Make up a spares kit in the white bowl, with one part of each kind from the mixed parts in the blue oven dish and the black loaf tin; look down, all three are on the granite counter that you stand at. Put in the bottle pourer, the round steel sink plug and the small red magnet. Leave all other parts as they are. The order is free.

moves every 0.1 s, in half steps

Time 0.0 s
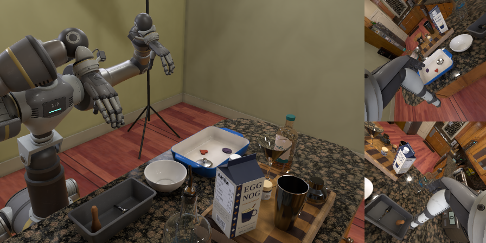C526 R453590432500600500577500436080t513490603i518589604m503590605r489590602l476588586e369577413 L481598561500600500423500564081t513510603i518411604m503410605r489410602l476412586e453613628

hold
Lm500501500
Li498500500m500516499r500509501l500502501
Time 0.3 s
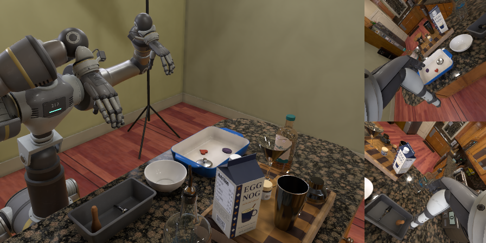C526 R453590432500600500577500436080t513490603i518589604m503590605r489590602l476588586e369577413 L481598561500600500423500564081t513510603i518411604m503411605r489410602l476412586e453613628

Li496500500m500537488r500536496l502520506
Li496500500m501547468r502554473l505545497
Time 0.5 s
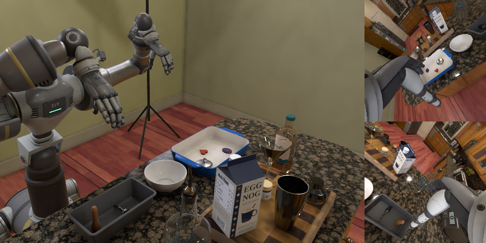C526 R453590432500600500576500436080t513490603i518589604m503590605r489590602l476588586e369577413 L481598561500600500423500564073t513510603i515411604m503438599r489434602l478425591e453613628

Li497500500m502535463r502544457l506551473
Lr502520462l504533460
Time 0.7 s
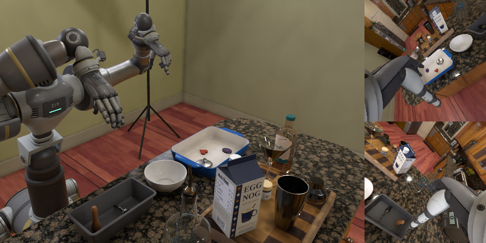C526 R453590432500600500576500436080t513490603i518589604m503590605r489590602l476588586e369577413 L481598561500600500423500564061t513510603i513411604m505462572r491466569l482465573e453613628

hold
Lm500501494l500500488
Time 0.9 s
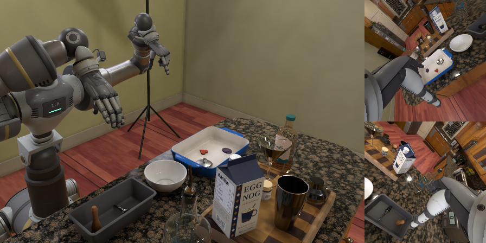C526 R453590432500600500576500436080t513490603i518589604m503590605r489590602l476588586e369577413 L481598561500600500423500564061t513511603i513411604m505464566r491467559l482468553e453613628

Lr500500498l500499497
Rm500499500 Lm500500497r500500498l500500498
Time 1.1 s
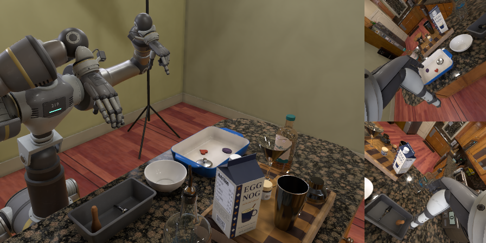C526 R453590432500600500576500436080t513490603i518589604m503590605r489590602l476588586e369577413 L481598561500600500423500564061t513511603i513411604m505464563r491467558l482467552e453613628

Ri498500500m500484499r500491501l500498501
Ri496500500m500463488r500464495l502480506 Lr500500498
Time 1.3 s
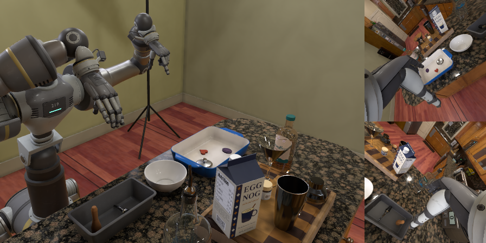C526 R453590432500600500576500436080t513490603i517589604m503580605r489584603l476586587e369577413 L481598561500600500423500564061t513511603i513411604m505464563r492467557l482468551e453613628

Ri496500500m501453468r502446473l505455497 Ll500500499
Ri497500500m502465463r502457456l506449473
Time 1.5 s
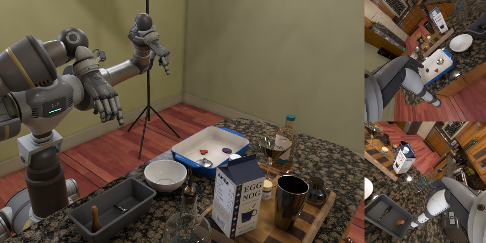C526 R453590432500600500576500436064t513490603i514589604m504545584r490542587l479554589e369577413 L481598561500600500423500564061t513511603i513411604m505464563r492467556l482468550e453613628

Rl503468461 Lr500499499
Rl502490471
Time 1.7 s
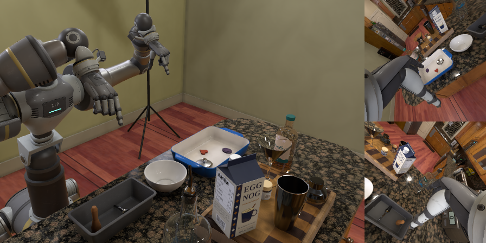C526 R453590432500600500576500436061t513490603i513589604m505537568r491533561l482532559e369577413 L481598561500600500423500564061t513511603i513411604m505464563r492466556l482467550e453613628

Rm500499494l500500486
Rr500500496
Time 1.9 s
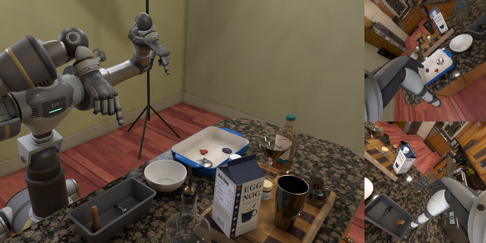C526 R453590432500600500576500436060t513489603i513589604m505536565r491533559l482533552e369577413 L481598561500600500423500564061t513511603i513411604m505464563r492466555l482467550e453613628

Rm500500497r500500498l500500498 L511512493500504500500t500496501i500503501
Rr500500498l500500499 L527532483500512500500t500493501i500507501e497512503
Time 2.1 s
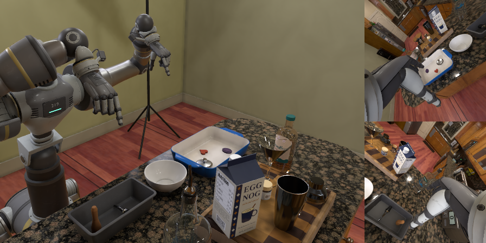C526 R453590432500600500577500436061t513489603i513589604m505536563r491533557l482533551e369577413 L482600560500600500425500566058t513508604i513413604m505464563r492466555l482467550e453613628

Rr500500499 L544554476500518500500t500491499i500510498e497522503
L556568468500522500500t500490494i500510493e500522500
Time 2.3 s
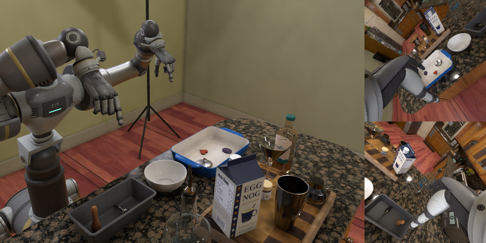C526 R453591432500600500577500436061t513489603i513589604m505537563r491533557l482533551e369577413 L488606557500600500430500572047t513502604i513421604m505464563r492466555l482467550e453615628

L561576463500526500500t500489489i500509489e505520497
L561576461500526498500t500490488i500509489e509514494
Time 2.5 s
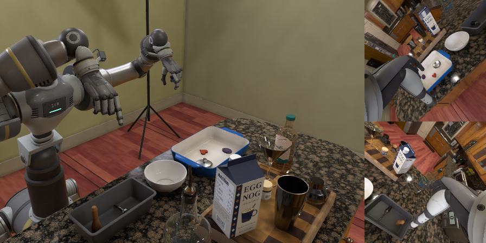C526 R453590432500600500577500436061t513489603i513589604m505537563r491533556l482533551e369577413 L494615553500600500438500578036t513494597i513428596m505464563r492466555l482467550e453617628

L561576463500526498500t500493496i500503499
L561578463500526500500t500490499i501510498m500500498r500500499l501499499
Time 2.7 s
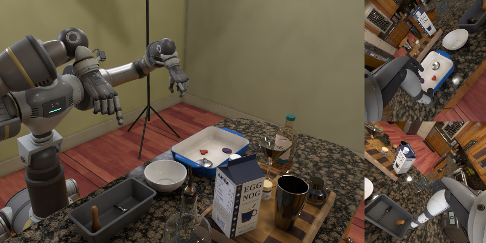C526 R453590432500600500577500436061t513489603i513589604m505536563r491533556l482533551e369577413 L501623549500600500446500584031t513490594i513430595m505464563r492466555l482467550e454618627

Rr500501499 L563578463500526500500t500499498i500501498m500500499r500500501l501500500
L563576463498526499500t500500497i500501496
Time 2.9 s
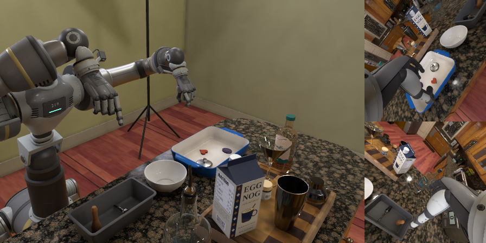C526 R453591432500600500577500436061t513489603i513589604m505537563r491534556l482533551e369577413 L508632545500600500455500589026t513487593i513434593m505464561r492466555l482467550e457617625

L561576463498526499500t500502497m500500501r500500501l500500501
L561576463500526500500
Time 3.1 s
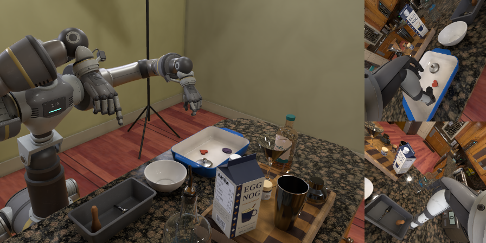C526 R453590432500600500577500436061t513489603i513589604m505536563r491534555l482533551e369577413 L515640541500600500464500593028t513489591i513433591m505464562r492466556l482467550e460616623

L561576463500526500500
L561578463500526498500
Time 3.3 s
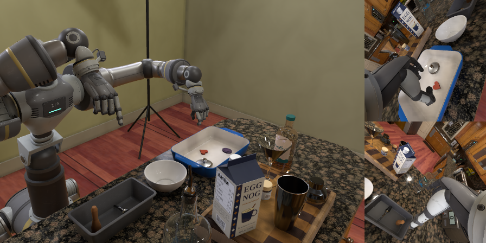C526 R453591432500600500577500436061t513489603i513589604m505536563r491534555l482533551e369577413 L522648536500600500473500596028t513489591i513433591m505464562r492466556l482467550e465614618

L552582467500528498500
L541590474500528500500e541480456
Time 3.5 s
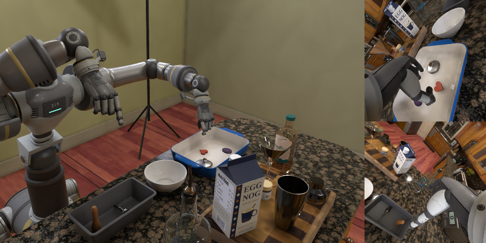C526 R453590432500600500577500436061t513489603i513589604m505536563r491534555l482533551e369577413 L527658533499600500484500599028t513489590i513433591m505464562r492466556l482467550e470613613

L527584485500524500500e532482460
L515568494500520498500e520488473
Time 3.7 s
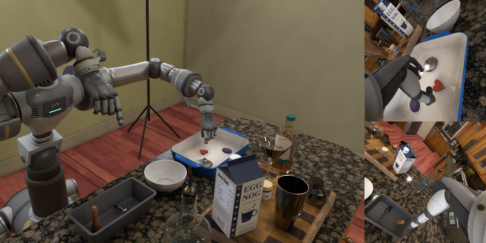C526 R453590432500600500577500436061t513489603i513589604m505536563r491534555l482533551e369577413 L530666532500600500492500600028t513489590i513433591m505464562r492466556l482467550e474611608

L502548500500512498500e511496485
L500520500
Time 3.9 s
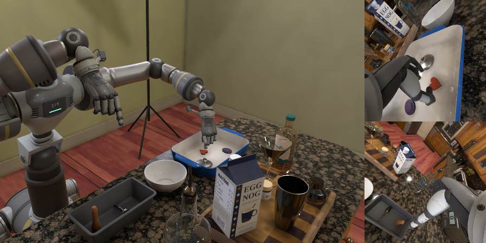C526 R453590432500600500577500436061t513489603i513589604m505536563r491534555l482533551e369577413 L530670532500600500495501600028t513489590i513433591m505464562r492466556l482467550e475610607

L500504500
hold
hold
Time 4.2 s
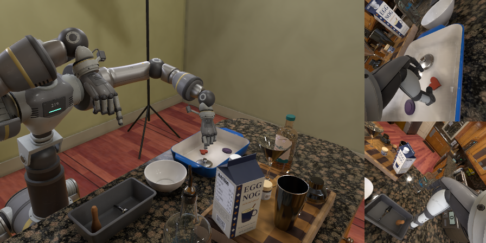C526 R453590432500600500577500436061t513489603i513589604m505536563r491534555l482533551e369577413 L530671532501600500495500600028t513489590i513433591m505464562r492466556l482467550e475610606

L498510500
L499526502
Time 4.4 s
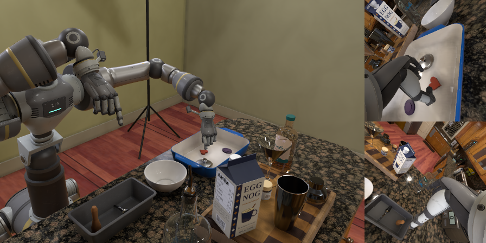C526 R453590432500600500577500436061t513489603i513589604m505536563r491534555l482533551e369577413 L530671532501600500495500600028t513489590i513433591m505464562r492466556l482467550e475611606

L499538504
L499536502
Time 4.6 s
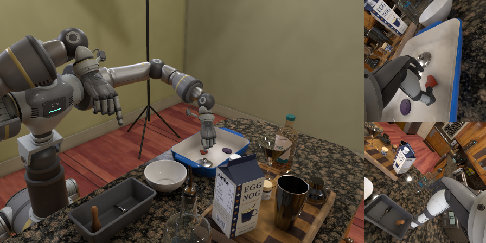C526 R453590432500600500577500436061t513489603i513589604m505536563r491534555l482533551e369577413 L529675532500600500495500600028t513489590i513433591m505464562r492466556l482467550e476611606

L498530500
L500522500
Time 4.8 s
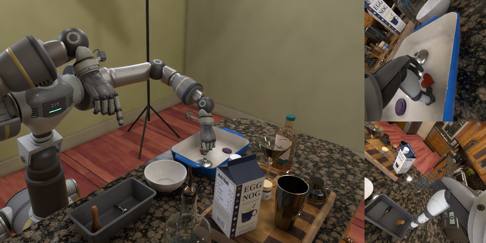C526 R453591432500600500577500436061t513489603i513589604m505536563r491534555l482533551e369577413 L529679532500600500495500600028t513489590i513433591m505464562r492466556l482467550e476612605

L500514502
L500506502
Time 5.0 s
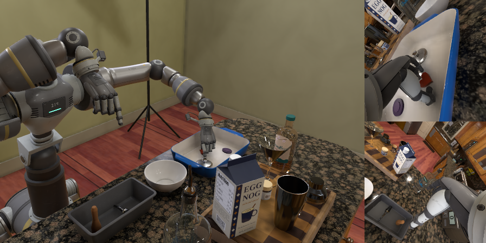C526 R453590432500600500577500436061t513489603i513589604m505536563r491534555l482533551e369577413 L529680532501600499495501600028t513489590i513433591m505464562r492466556l482467550e476612605

hold
hold
hold
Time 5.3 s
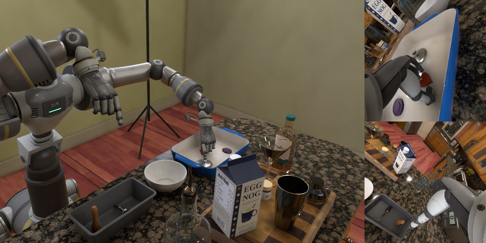C526 R453591432500600500577500436061t513489603i513589604m505537563r491534555l482533551e369577413 L529680532501600500495500600028t513488590i513433591m505464562r492466556l482467550e476612605

Lt500497500i500504500
Lt500495500i500505500
L500506500
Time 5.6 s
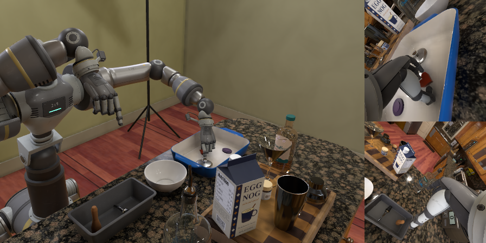C526 R453591432500600500577500436061t513489603i513589604m505536563r491534555l482533551e369577413 L529680532501600500495500600025t513487590i513435591m505464562r492466556l482467550e476612605

Li500505500
hold
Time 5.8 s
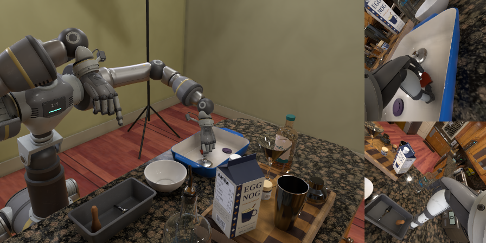C526 R453591432500600500577500436061t513489603i513589604m505536563r491534555l482533551e369577413 L529680532501600499495501600021t513484590i514438591m505464562r492466556l482467550e476612605

Lt501498500i501504501
Li501504501
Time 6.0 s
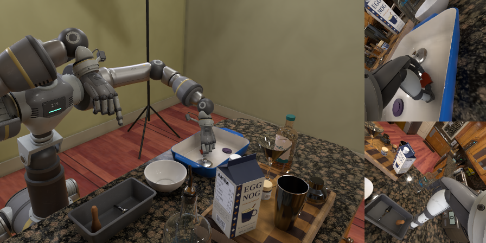C526 R453590432500600500577500436061t513489603i513589604m505536563r491534555l482533551e369577413 L529680532501600499495501600019t513484590i514440591m505464562r492466556l482467550e476612605

Lt501498501i501504501
Lt499500500i500501500r500500499l500500499
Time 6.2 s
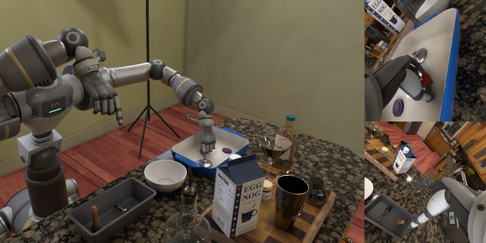C526 R453590432500600500577500436061t513489603i513589604m505536563r491534555l482533551e369577413 L529680532501600499495501600019t514484591i515441591m505464562r492466556l482467550e476612605

Lt500497499i500502499m500500497r500500497l500500498
L500500502
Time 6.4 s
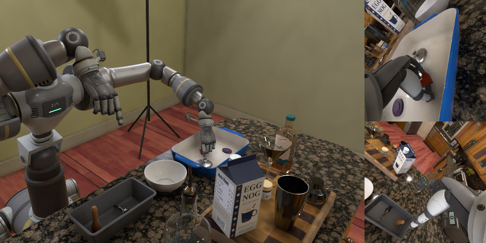C526 R453590432500600500577500436061t513489603i513589604m505536563r491534555l482533551e369577413 L529680532501600499495501600018t513483590i514441591m505463561r492466554l482467549e476612605

L500492502t500496499i500505499l501500498
L500480502t500498500i500504500m500500497r500500498l501500498
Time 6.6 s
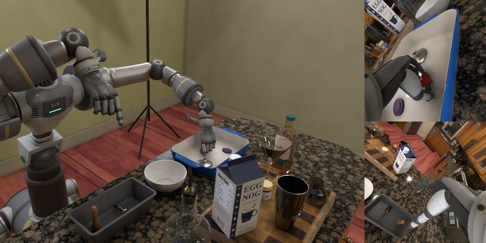C526 R453591432500600500577500436061t513489603i513589604m505536563r491534555l482533551e369577413 L529679532500600500495500600017t514482590i514441591m505464559r492466553l482467548e476612605

L500466500t500499500r500500498
L500460500r500500498l500500498
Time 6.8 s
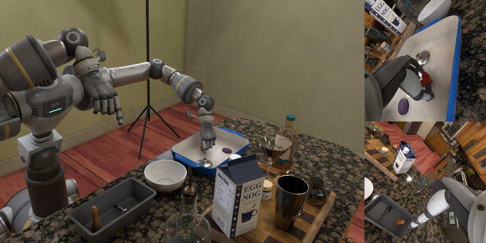C526 R453590432500600500577500436061t513489603i513589604m505536563r491534555l482533551e369577413 L529675532501600499495501600017t514482591i514441592m505463557r492466552l483467547e476611606

L500456500r500499498l500499499
L500468500r500499499
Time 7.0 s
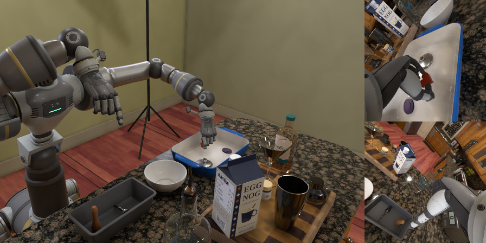C526 R453590432500600500577500436061t513489603i513589604m505536563r491534555l482533551e369577413 L530670532501600499495501600017t514482591i514441592m505463557r492466551l482466546e475610607

L500484500
hold
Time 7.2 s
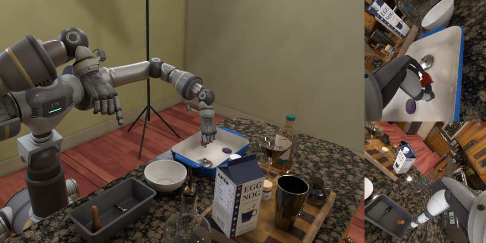C526 R453590432500600500577500436061t513489603i513589604m505536563r491534555l482533551e369577413 L529669532501600500495500600017t514482591i514441592m505463557r492465551l482466546e475610607

hold
L500498500
L497474497
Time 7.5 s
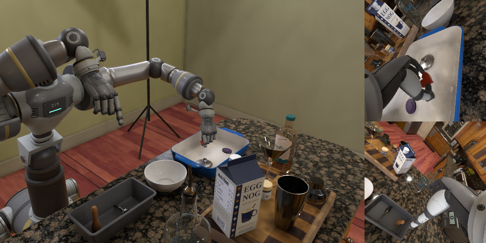C526 R453590432500600500577500436061t513489603i513589604m505536563r491534555l482533551e369577413 L529669532500600500495500600017t514482591i514441592m505463557r492465551l482466546e475610607

L491450488500498500500
L475446465500496500500
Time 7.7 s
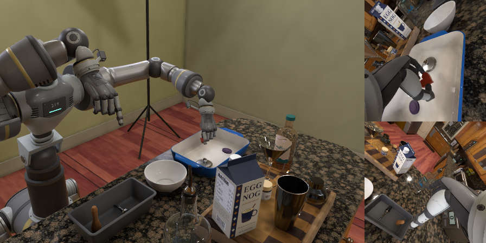C526 R453590432500600500577500436061t513489603i513589604m505537563r491534555l482533551e369577413 L529664531500600500495501600017t514482591i514441592m505463557r492465551l482466546e474609608

L459456440500494500500
L449476423500494502500
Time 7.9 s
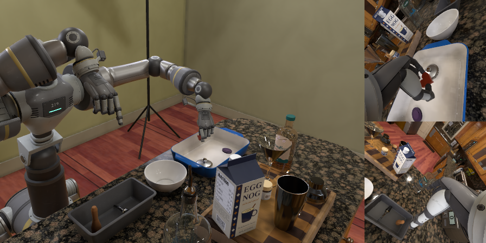C526 R453590433500600500577500436061t513489603i513589604m505536563r491534555l482533551e369577413 L524659525501600499492501600017t514482591i514441592m505463557r492465551l482466546e475608607

L444492417500496502500
L443500415500496500500
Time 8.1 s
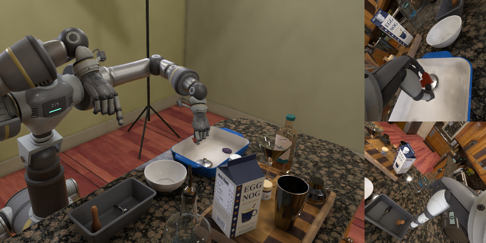C526 R453590432500600500577500436061t513489603i513589604m505536563r491534555l482533551e369577413 L518658516500600500491500600017t514482591i514441592m505463557r492465551l482466546e477605604

L443502415500496500500
L441500415500494500500
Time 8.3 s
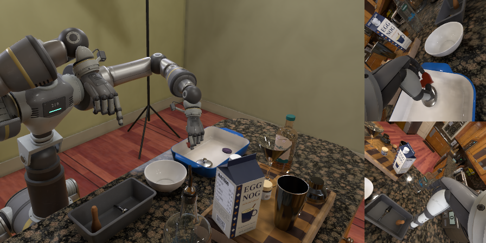C526 R453590432500600500577500436061t513489603i513589604m505536563r491534555l482533551e369577413 L512658507500600500489500599017t514482591i514441592m505463557r492465551l482466546e479602599

L441500415
L443500415500496500500
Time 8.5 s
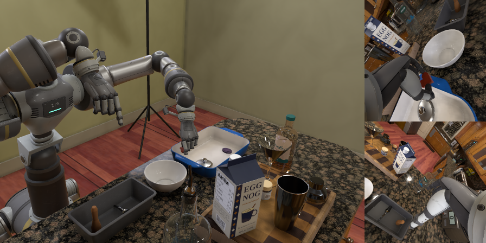C526 R453590432500600500577500436061t513489603i513589604m505537563r491534555l482533551e369577413 L506658497500600500488500599017t514482591i514441592m505463557r492465551l482466546e481598593

L444502417500494500500
L444504417498494500500
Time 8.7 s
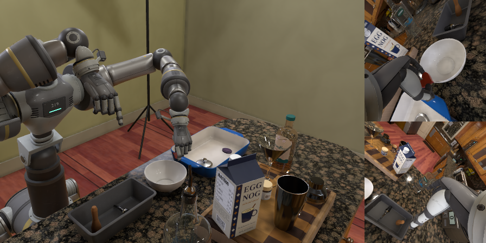C526 R453590432500600500577500436061t513489603i513589604m505536563r491534555l482533551e369577413 L500658488500600501486499599017t514482591i514441592m505463557r492465551l482466546e484593585

L447512420498494500500
L460546442500494500500
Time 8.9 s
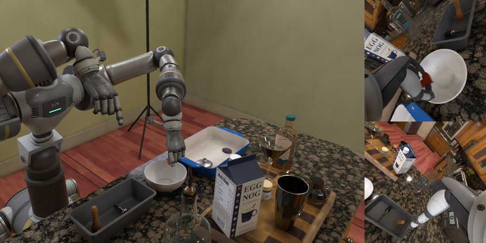C526 R453590432500600500577500436061t513489603i513589604m505536563r491534555l482533551e369577413 L494659479500600500484500599017t514482591i514441592m505463557r492465551l482466546e485589576

L478576466
L491580488498496500500
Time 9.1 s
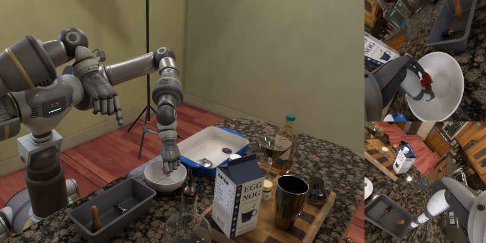C526 R453590432500600500577500436061t513489603i513589604m505536563r491534555l482533551e369577413 L491667475500600500482500598017t514482591i514441592m505463557r492465551l482466546e486589569

L499568496
L500548500500498500500
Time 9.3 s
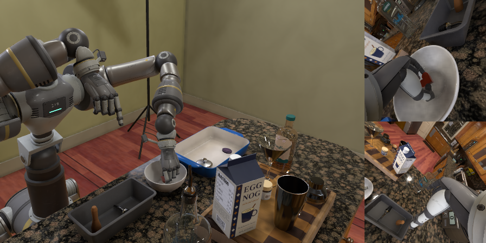C526 R453591432500600500577500436061t513489603i513589604m505536563r491534555l482533551e369577413 L491675474500600500481500598017t514482591i514441592m505463557r492465551l482466546e488593566

L500530500
L500514500
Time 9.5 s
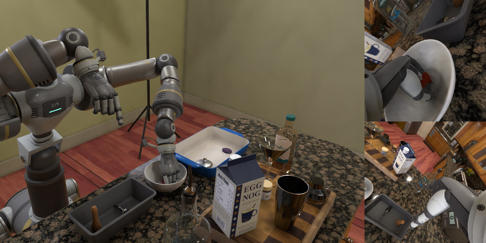C526 R453590432500600500577500436061t513489603i513589604m505536563r491534555l482533551e369577413 L490678474500600500481500598017t514482591i514441592m505463557r492465551l482466546e488595565

hold
hold
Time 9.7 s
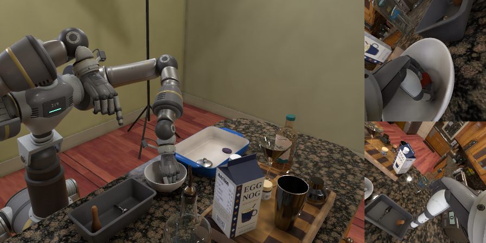C526 R453590432500600500577500436061t513489603i513589604m505536563r491534555l482533551e369577413 L490679474500600500481500598017t514482591i514441592m505463557r492465551l482466546e488595565

hold
Lt499499500i500503499
Lt499500500i500501500
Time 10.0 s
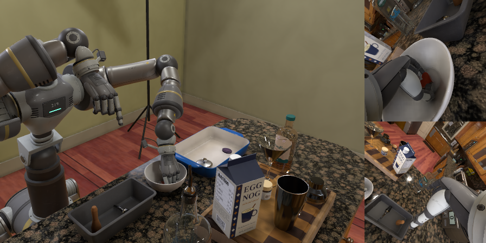C526 R453590432500600500577500436061t513489603i513589604m505536563r491534555l482533551e369577413 L491679474500600500480500598017t514482591i514441592m505463557r492465551l482466546e488595565

Lt500501500i500499500
hold
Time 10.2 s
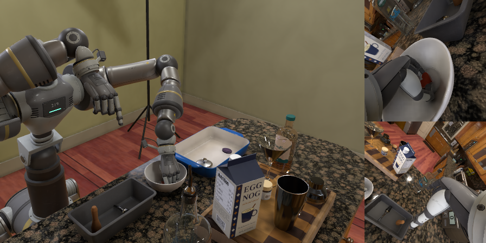C526 R453590432500600500577500436061t513489603i513589604m505536563r491534555l482533551e369577413 L491679475500600500480500598018t513483591i514440592m505463557r492465551l482466546e488595565

Lt500501500i500499500
L500502500t500502500i500499500
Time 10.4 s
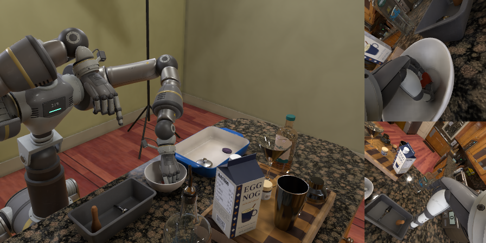C526 R453590432500600500577500436061t513489603i513589604m505536563r491534555l482533551e369577413 L491679474500600500480500598019t513483591i514440592m505463557r492465551l482466546e488595565

Lt500503500i500497500
Lt500504500i500496500
